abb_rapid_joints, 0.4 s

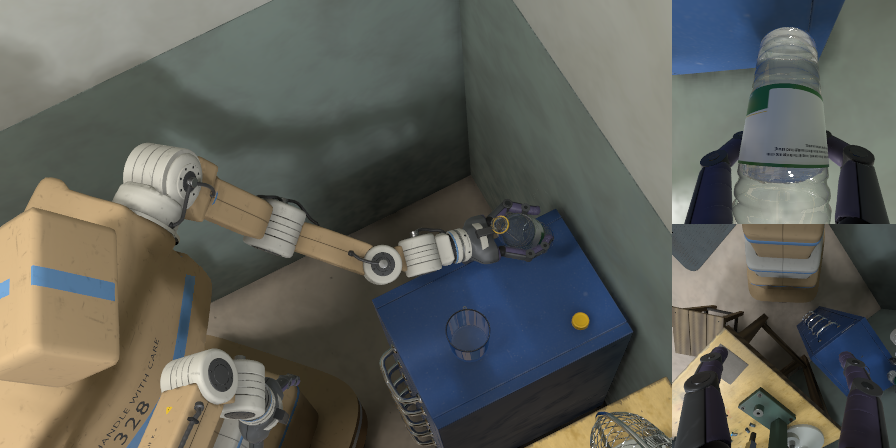R joints 127 -11 -98 98 -70 31 112, 284 13 338, 0 0 -100, 0 100 0, 126, tips 0 -74 146, 0 74 147. L joints 17 12 -5 60 33 -11 -70, 549 534 100, 75 60 -28, -62 79 0, 42, tips 0 30 146, 0 -29 147. Torso joints 429. Camera 685 -157 1810, -27 31 -91, 93 34 -15
T_ROB_R: MoveAbsJ [127.1,-11.0,-97.8,98.2,-69.8,31.4,112.4], vmax, fine, tool0;
T_ROB_R: g_MoveTo 126.1;
T_ROB_R: Set_thumb [0.0,-74.4,146.1];
T_ROB_R: Set_index [0.0,73.6,146.7];
T_ROB_L: MoveAbsJ [16.9,12.2,-4.6,60.5,33.2,-10.8,-69.9], vmax, fine, tool0;
T_ROB_L: g_MoveTo 42.3;
T_ROB_L: Set_thumb [0.0,30.0,146.1];
T_ROB_L: Set_index [0.0,-28.9,146.7];
Set_torso [429.2];

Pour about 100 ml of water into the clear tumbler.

T_ROB_L: MoveAbsJ [18.2,12.5,-4.3,58.0,32.4,-9.7,-69.1], vmax, fine, tool0;
T_ROB_L: g_MoveTo 29.7;
T_ROB_L: Set_thumb [0.0,25.8,146.1];
T_ROB_L: Set_index [0.0,-24.9,146.5];
